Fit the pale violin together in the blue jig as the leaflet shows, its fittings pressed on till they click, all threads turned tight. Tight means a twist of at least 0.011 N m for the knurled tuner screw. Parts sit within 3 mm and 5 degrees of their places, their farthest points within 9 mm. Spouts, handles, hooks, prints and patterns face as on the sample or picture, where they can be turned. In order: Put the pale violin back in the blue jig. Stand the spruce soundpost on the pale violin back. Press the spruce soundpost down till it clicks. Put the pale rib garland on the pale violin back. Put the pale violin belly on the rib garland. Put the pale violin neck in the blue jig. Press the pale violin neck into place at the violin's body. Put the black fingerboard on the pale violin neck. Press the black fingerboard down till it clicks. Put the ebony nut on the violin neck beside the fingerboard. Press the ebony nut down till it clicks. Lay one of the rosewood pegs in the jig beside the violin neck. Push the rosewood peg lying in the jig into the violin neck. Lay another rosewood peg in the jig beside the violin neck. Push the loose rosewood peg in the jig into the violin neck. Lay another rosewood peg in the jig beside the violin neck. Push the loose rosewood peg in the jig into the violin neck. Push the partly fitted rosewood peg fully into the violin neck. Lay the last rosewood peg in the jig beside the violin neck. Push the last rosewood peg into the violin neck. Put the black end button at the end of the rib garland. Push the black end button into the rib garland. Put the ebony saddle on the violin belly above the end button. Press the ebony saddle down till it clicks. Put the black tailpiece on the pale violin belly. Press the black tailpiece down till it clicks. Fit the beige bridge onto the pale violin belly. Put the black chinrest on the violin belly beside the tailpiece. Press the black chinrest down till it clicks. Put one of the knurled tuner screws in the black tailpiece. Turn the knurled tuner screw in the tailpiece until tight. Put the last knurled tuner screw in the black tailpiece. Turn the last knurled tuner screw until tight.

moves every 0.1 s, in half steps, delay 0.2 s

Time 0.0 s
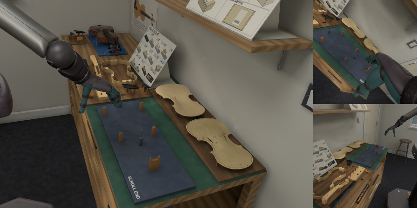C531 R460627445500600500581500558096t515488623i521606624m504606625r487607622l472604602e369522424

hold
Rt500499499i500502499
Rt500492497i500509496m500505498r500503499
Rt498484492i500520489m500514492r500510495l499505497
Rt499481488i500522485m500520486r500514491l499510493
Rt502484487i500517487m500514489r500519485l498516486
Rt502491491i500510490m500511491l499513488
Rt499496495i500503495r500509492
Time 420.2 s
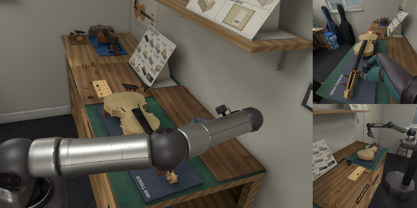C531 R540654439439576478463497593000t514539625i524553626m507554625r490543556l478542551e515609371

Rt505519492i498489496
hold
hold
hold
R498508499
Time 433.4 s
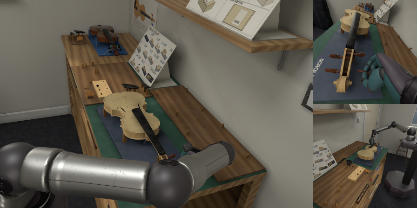C531 R537688437463593495488500599000t518536606i519553607m507544568r490541561l478540555e514609346

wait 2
R497496497507498503500
R498492496518494507500
R497490495528490510500
R496488492536488513500
R493488492539488516500
R496488492540488517500
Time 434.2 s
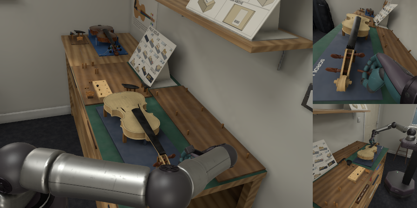C531 R537687437460591503485490598000t518536606i519553607m507544568r490541561l478540555e514615343

R495488493542488515500
R495488493542486515500
R495488493540486514500
R493490492540486514500e493574505
R492488494539488516500
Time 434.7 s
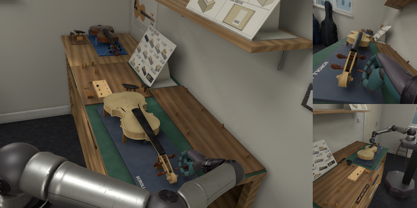C531 R536685437449583523479462590000t518536606i519553607m507544568r490541561l478540555e513629340

R488488496536488513500
R486486499525490510500
R482486501515494507500
R485488503
hold
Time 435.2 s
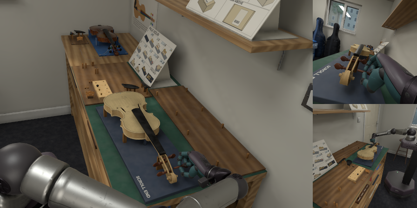C531 R534682436440571537476440576000t518536606i519553607m507544568r490541561l478540555e512639340

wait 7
R498500499
hold
hold
R496500499498500499500
R494500498497498497500
R493500497
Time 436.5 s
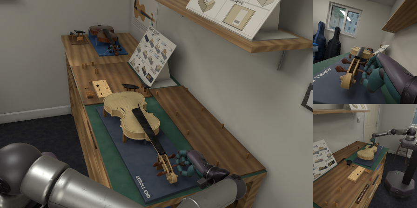C531 R532681437439569538477439575000t517536606i519553607m507544568r490541561l478540555e512639340

R493500497
R493500497
R493498497
R493498497
R493498497
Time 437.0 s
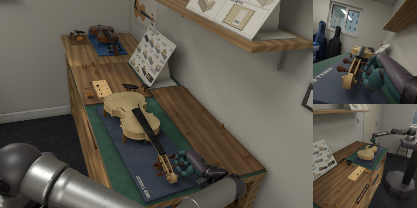C531 R531681436439571536475440576000t517536606i519553607m507544568r490541561l478540555e512638339

hold
hold
hold
hold
hold
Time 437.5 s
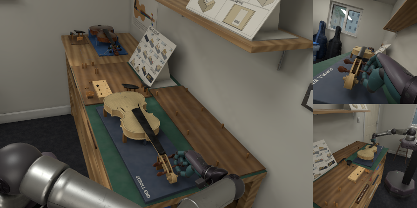C531 R530681436439571536475440576000t517536606i519553607m507544568r490541561l478540555e512638338

R500500500
R502500501i500499500
Rt500501500
Rt500499500i500501500
Rt500496500i500503499
Rt500494501i499506499
Rt500495500i499508500m500500502r500500502l500500502
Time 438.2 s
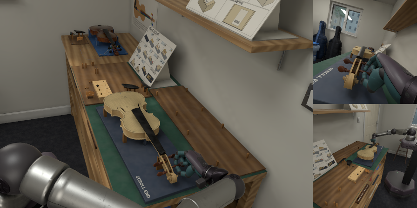C531 R531681436439571536475440576000t517535606i519555607m507544568r490541561l478540555e512638339

Rt500498500m500499503r500499503
Rm500500505r500499503
Rm500500502r500500502l500500502
Ri500501500m500500502r500500502
Rm500500502
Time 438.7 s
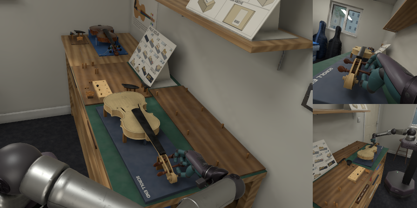C531 R531681436439571536475440576007t517531606i518563607m507543572r490540565l478540558e512638339

Rl501499501
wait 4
R499492494
R503484490
R505478484
R508472483
R511466483
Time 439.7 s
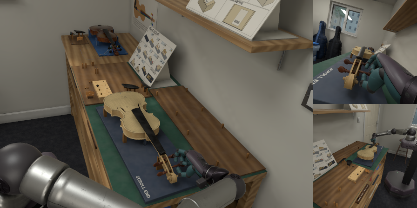C531 R531680435439571536475440576007t517531606i518563607m507543574r490540566l479539559e512637338

R514460486
R514460488
R513464493
R509474495
hold
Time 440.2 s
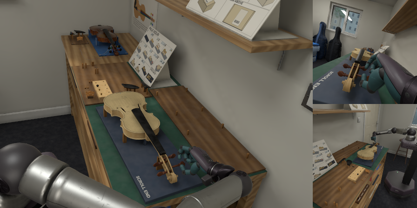C531 R534673432439571536475440576007t517531606i518563607m507543574r490540566l479539559e512633337

hold
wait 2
Ri500500501
Rt501497504i499504506m499500504
Rt501486514i500517515m499504521
Rt501470518i502531516m498525542
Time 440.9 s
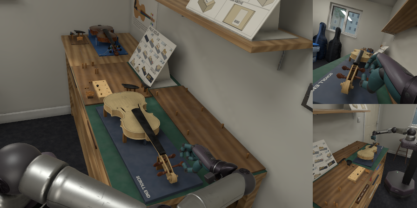C531 R535671432439571536475440576009t517530607i518565610m506543575r490540566l479539559e512633337

Rt499466512i505534509m500550544
Rt498474503i505520502m500557526
Rt497486498i504510499m502535507
Rm501517499
hold
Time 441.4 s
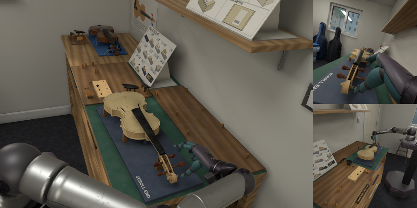C531 R535671432439571536475440576096t516491624i523604625m505600626r490540566l479539559e512633337

R499500502498500499500t499503501i501495501m500495500
R501498506492498494500t500511501i500485501m500487500
R504494511483496489500t500511501i500486501m500488500
R509490518471496485500t500512500i500489500m500488500
R511490524462494480500t500510500i500489500m500488500
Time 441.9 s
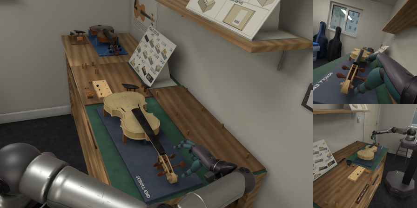C531 R535671432441573533473443578080t515498625i523592626m506594625r490540566l479539559e513631338

R514488527459494477500t500511500i500489500m500488500
R515488530456494475500t500512500i500489500m500488500e514432565
R516488528456494475500t500510500i500488500m500488500
R515490530456494475500t500510500i500487500m500488500
R515490530456494475500t500510500i500494500m500490500
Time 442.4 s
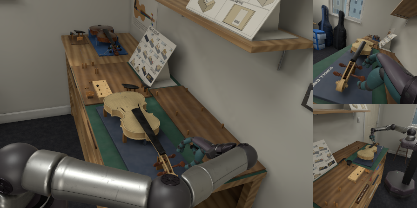C531 R539670437451587508463471588045t515515625i524575626m506575625r490540566l479539559e515617349

R515490530456492475500t500510500i500494500m500495500
R511492527456492475500t500500499m500499500
R508494525456494475500t500504499i500494499m500496499r500500499l500500499
R504500521456494475500t500501500i500498500m500499500r499500500l500500501
R498504519456496475500t500506499i500498499m500498499r500500499l500500499
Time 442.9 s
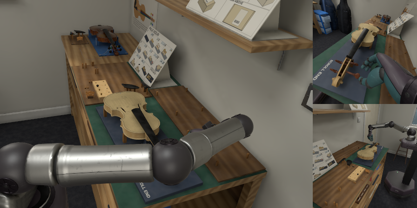C531 R542669441466592479457505590026t515524624i524564626m506565625r490540566l479539559e515606365

R492508514453496475500t500502500i500502500m500501500r500500501l500500501
R487512510453496475500t500502500i500500499m500499500
R484516507455496476500t500505499i500498499m500497499r500501498l500500499
R482518506456496475500t500501500i500501500m500500501r500501500l501500500
R481520505456496475500t500502500i500500501m501500500e479490568
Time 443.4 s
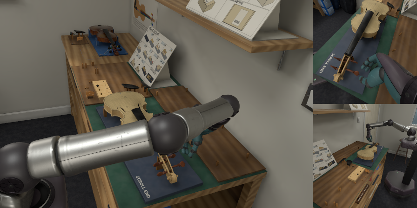C531 R542671443482584450458540582018t515529624i524562624m506563625r490540566l479539559e512599380

R481520505456496475500t500499501i500502501m500502501r500500501l500500501e478498569
R481520505455498476500e475506572
R481520505456498475500m500501500
R482518503459498477500
R485516503465498480500
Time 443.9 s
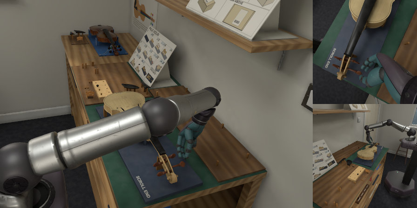C531 R539674444496567426466569564019t515530624i524564625m506564625r490541566l479539560e507598394

R489510501476498486500
hold
hold
R500500497
hold
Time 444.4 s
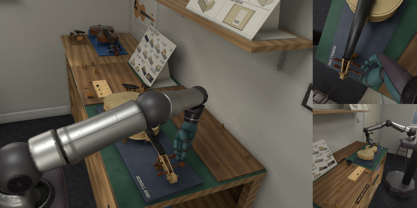C531 R537676444502554416472581551019t515530624i524564625m506564625r490541566l479539560e504599402

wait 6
R498498496
hold
hold
R498498496
hold
hold
R499502489502500504500
R499506482505502507500t500501500
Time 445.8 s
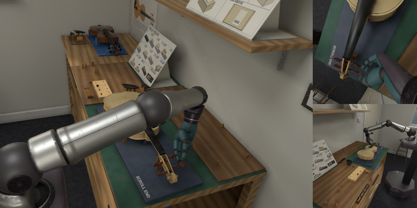C531 R537676444503554416472581551019t515530624i524564625m506564625r490541566l479539560e504599402

R500510474507502508500t500506498i500497499m500498499l500500499
R500512474508502506500t500501500i500499500m500501500l501500500
R500512477t500506498i500497499m500497499r500500499l500500499
R498510480t501512496i499494498m500494498r500500497l500500497
R498506486t502518494i499491497m499491497l501500497
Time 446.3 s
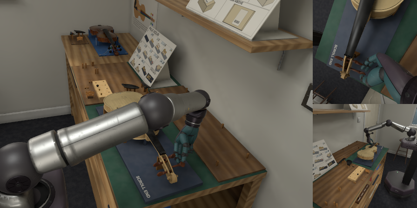C531 R537679440500557418469578554015t515533624i524562625m506563624r490541566l479539559e506599397

Rt501513496i499494498r500500497l501501497
Rt499487504i501506502m500505502r500500502l500500502
Rt499484505i501508503m501506503r500500502
Rt500497501i500502501m501500500
Rt501514496i499493498m500493498r500500498l500500499
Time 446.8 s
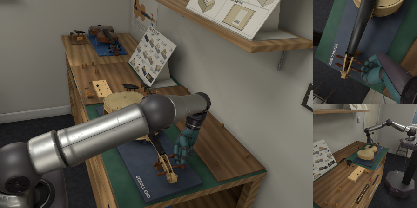C531 R537680439499557418469578555014t515533624i524562625m506562625r490541564l479539558e507598396

Rt500507500i500495500m500495500r500500501l500500501
Ri500498501m500497502
Rt499498502i500498501m500498501
Rt500502501i500495500m500495500
Rt500504500i500495500m500494500
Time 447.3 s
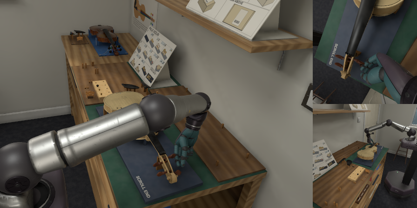C531 R537680439499557418469578555003t515539624i523557626m506557626r490541565l478539559e507598396

Ri500495500
Rt501509497i499496498m500497498l501500499
Rt502517493i498492496m499493495r500500497l501500497
Rt502518493i498492497m499493496
Rt501507498i499497499m500497499r500500497l501500497
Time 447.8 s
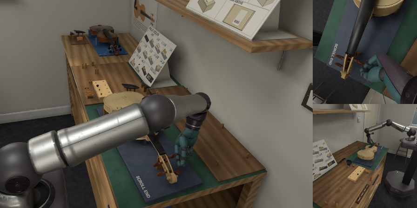C531 R537680439499557418469578555000t515544624i523552625m506551625r490541565l479539558e507598396

Rt500503500i500498500m500499500r500500497l501500498
Rt500503499i500498499l500500498
Rr499501498l500501498
R500500497503502503500
R501500496511506509500l500501500
R505500494519512515500
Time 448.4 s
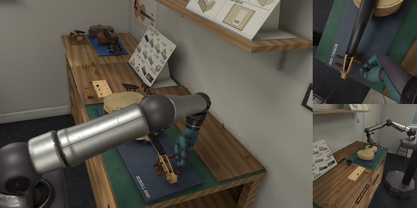C531 R537680439499557418469578555000t515544624i524552625m506552625r490541560l479540554e507598396

R506498492525518523500
R506500492530520527500
R506500492533522529500
R506502492534522528500
R505502491534522528500r500500501e525540440
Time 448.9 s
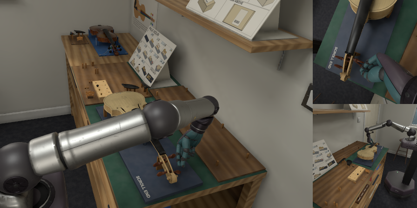C531 R538680438484567428466565568000t515544624i524552625m506552625r490541560l479541554e510601388

R503502490534522528500
R499504489533524529500
R497502487533524529500
R496504489533522529500
R496504489534522528500
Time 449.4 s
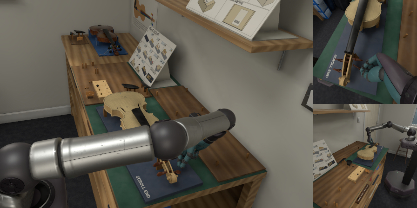C531 R537682438460576449468541585000t515544624i524552625m506552625r490541561l479541555e515609376

R494504488534522528500
R494504488533522529500
R494504488533522529500
R495508491528520525500
R493514492522514518500
